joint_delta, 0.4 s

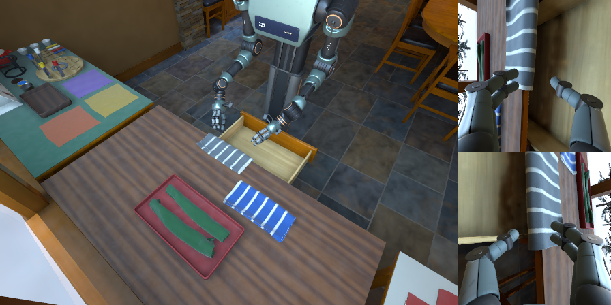R joints -21 -5 97 43 -41 -40, 432 -96 817, 63 48 -61, 70 0 72, 52, tips 0 -35 145, 12 34 147, -12 34 147. L joints -28 -4 105 36 -37 -34, 401 133 824, 67 -37 -64, -69 0 -72, 51, tips 0 35 145, 12 -33 146, -12 -34 146. Torso joints 825. Base. Camera 1106 500 1724, -49 -38 -78, -62 79 0

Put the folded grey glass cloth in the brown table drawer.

R540505438541532454503t500498500i500501500m500502500 L594506394526526476503t500502500i500498500m500498500
